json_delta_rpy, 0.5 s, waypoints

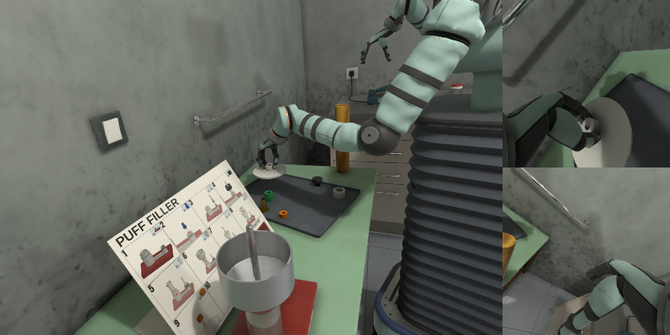R 377 -223 398, 0 0 -100, 100 0 0, 81, tips 13 -10 103, 18 89 104, 3 90 105. L 545 278 115, 0 0 -100, -99 -13 0, 21, tips 13 -24 104, 18 -57 105, 3 -57 105. Base. Camera -60 957 489, 66 -65 -38, -73 -67 -13

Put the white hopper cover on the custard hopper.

{"right": {"position": {"x": 0.3, "y": 0.0, "z": 0.0}, "rotation": {"roll": -0.2, "pitch": -0.1, "yaw": 0.0}}, "left": {"position": {"x": -67.2, "y": 87.7, "z": 60.0}, "rotation": {"roll": -0.2, "pitch": 0.4, "yaw": 12.8}, "grip": 0.08, "thumb": {"thumb_x": 0.2, "thumb_y": -8.3, "thumb_z": -2.0}, "index": {"index_x": 0.1, "index_y": 7.1, "index_z": -1.1}, "middle": {"middle_x": 0.2, "middle_y": 2.5, "middle_z": -0.8}}}
